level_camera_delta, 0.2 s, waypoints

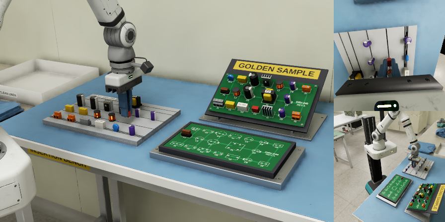R -140 497 1193, -1 100 -1, -51 -1 -86, 10. Base. Camera 553, -2 39 92, 100 5 0

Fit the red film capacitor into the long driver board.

R515469486500500500490 B500500500
